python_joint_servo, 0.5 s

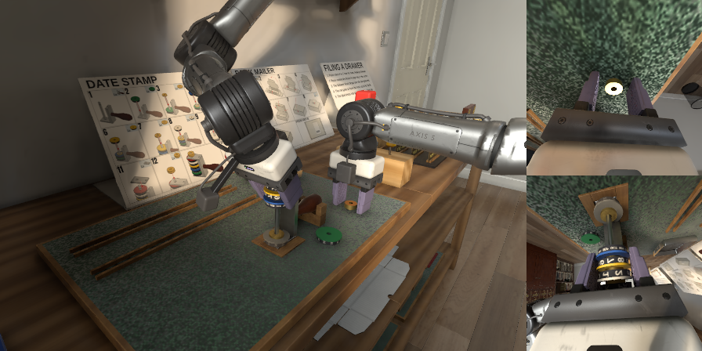R joints 38 25 -72 92 72 -100 62, 342 -96 936, -54 -1 -84, 1 -100 0, 46. L joints 15 9 -90 101 15 -92 88, 141 -63 854, 0 0 -100, 3 100 0, 45. Torso joints 550. Base. Camera 719 208 1157, -69 -62 -37, -67 74 1
right.servo_j([0.658, 0.440, -1.249, 1.609, 1.261, -1.750, 1.083])
right.gripper.move(0.046)
left.servo_j([0.255, 0.158, -1.566, 1.766, 0.256, -1.610, 1.544])
left.gripper.move(0.045)
torso.move(0.550)
base.move(0.000, 0.000, 0.000)

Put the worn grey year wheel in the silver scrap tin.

right.servo_j([0.845, 0.463, -1.348, 1.563, 1.401, -1.778, 0.977])
right.gripper.move(0.038)
left.servo_j([0.271, 0.159, -1.542, 1.830, 0.295, -1.672, 1.541])
left.gripper.move(0.060)
